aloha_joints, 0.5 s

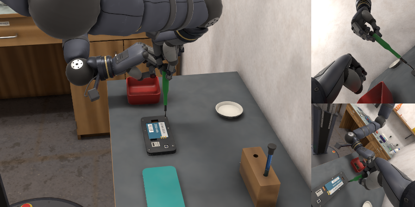R joints 66 26 -90 76 112 -66 -89, 475 -39 1021, 1 6 -100, -60 80 4, 1, tips 15 37 124, 15 62 125, 7 45 63, -10 43 56, -22 42 51. L joints 16 18 -82 80 -79 -88 106, 464 78 961, 83 26 -49, -51 2 -86, 0, tips 21 -44 81, 17 -48 124, 6 -44 74, -10 -40 66, -23 -38 60. Torso joints 920. Base. Camera 509 -868 1489, -6 83 -56, 100 7 -1
[0.275, 0.307, -1.425, 1.392, -1.376, -1.534, 1.850, 0.00, 0.021, -0.044, 0.081, 0.017, -0.048, 0.124, 0.006, -0.044, 0.074, -0.010, -0.040, 0.066, -0.023, -0.038, 0.060, 1.160, 0.449, -1.573, 1.325, 1.958, -1.159, -1.550, 0.01, 0.015, 0.037, 0.124, 0.015, 0.062, 0.125, 0.007, 0.045, 0.063, -0.010, 0.043, 0.056, -0.022, 0.042, 0.051, 0.920, 0.000, 0.000, 0.000]

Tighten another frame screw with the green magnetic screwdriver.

[0.276, 0.307, -1.425, 1.393, -1.375, -1.533, 1.848, 0.00, 0.021, -0.044, 0.081, 0.017, -0.048, 0.125, 0.006, -0.044, 0.075, -0.010, -0.040, 0.066, -0.023, -0.038, 0.060, 1.160, 0.563, -1.620, 1.503, 1.854, -0.877, -1.168, 0.00, 0.017, 0.055, 0.117, 0.018, 0.043, 0.118, 0.007, 0.045, 0.063, -0.010, 0.042, 0.056, -0.021, 0.041, 0.051, 0.920, 0.000, 0.000, 0.000]
